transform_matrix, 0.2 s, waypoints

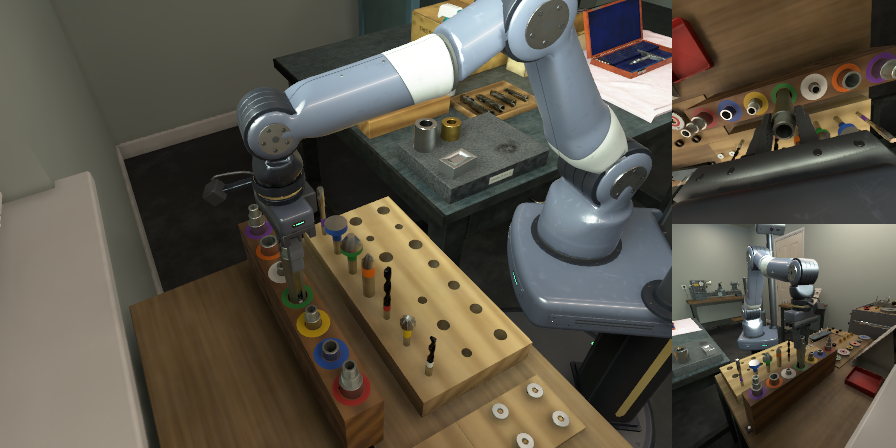R 559 252 1002, 1 1 -100, 59 -81 0, 32. Base. Camera 387 722 1506, 15 -73 -67, -99 -15 -6
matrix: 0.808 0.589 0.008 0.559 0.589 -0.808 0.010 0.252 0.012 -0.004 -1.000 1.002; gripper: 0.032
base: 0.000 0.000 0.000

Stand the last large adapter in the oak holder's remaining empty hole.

matrix: 0.808 0.589 0.006 0.559 0.589 -0.808 0.009 0.252 0.010 -0.004 -1.000 0.959; gripper: 0.021
